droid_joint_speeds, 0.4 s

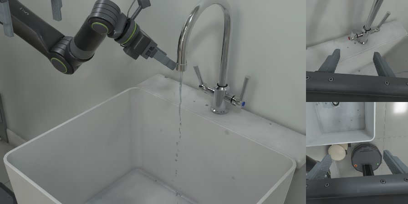R joints 119 -10 7 28 -115 36, 593 108 1198, 0 0 -100, 0 -100 0, 110. L joints 51 24 85 -18 -104 51, 686 436 1022, 44 63 -64, 86 -50 10, 70. Torso joints 642. Camera 1360 -376 1543, -56 64 -53, 74 67 1

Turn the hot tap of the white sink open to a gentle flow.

[0.00, 0.00, 0.00, 0.00, 0.00, 0.00, 0.00, 0.00, 0.00, 0.02, 0.01, -0.02, 0.01, 0.36, 0.000]
